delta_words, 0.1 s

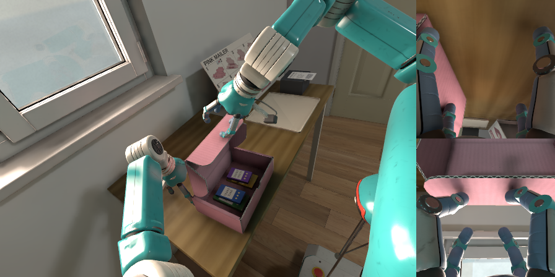R -27 291 438, -53 78 34, -85 -45 -29, 55, tips 0 -35 123, 39 0 123, 0 33 123, -33 0 123. L -159 491 413, 26 93 27, -94 31 -15, 126, tips 0 73 124, 72 0 123, 0 -73 123, -73 0 123. Base. Camera 1273, -13 61 78, 98 20 0

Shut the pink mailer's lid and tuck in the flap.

R left 11 down 18 away 8 tipnear 9 tipright 15 close 1t500502500i504500501m500500499r500500500 L down 1 tipaway 0t500500500i502500499m500500500r500500500
